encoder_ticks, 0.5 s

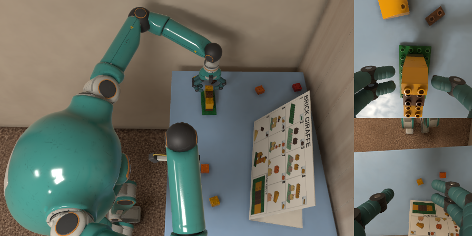R joints 128 52 -47 109 121 -115 7, 365 -75 355, 0 0 -100, 0 100 0, 55, tips 0 -37 145, 12 35 146, -12 35 146. L joints 78 97 -61 102 -83 77 27, 466 439 63, -1 0 -100, 100 3 -1, 47, tips 0 33 130, 12 -31 131, -12 -31 131. Torso joints 387. Base. Camera 378 -420 1253, -3 51 -86, 100 3 -2
3500,2643,1510,3287,3421,735,2125,55,0,-37,145,12,35,146,-12,35,146,2934,3157,1353,3208,1105,2925,2357,47,0,33,130,12,-31,131,-12,-31,131,387,0,0,2048

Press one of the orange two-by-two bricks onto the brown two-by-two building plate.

3500,2643,1510,3287,3421,735,2125,56,0,-38,145,12,36,146,-12,36,146,2989,3106,1393,3300,1091,3004,2510,55,0,37,134,12,-36,136,-12,-36,136,387,0,0,2048
